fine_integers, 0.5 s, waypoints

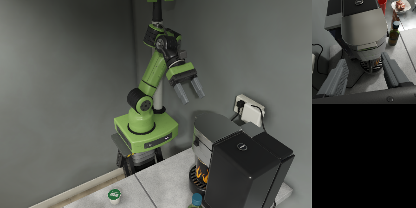R 376 37 1452, 78 1 -63, -1 -100 -3, 61. Camera 922 -434 1897, -72 42 -55, 51 86 -1
37582,3721,145175,-28140,383,-13478,6100

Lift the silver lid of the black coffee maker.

42402,2934,142536,-28337,354,-13152,6100
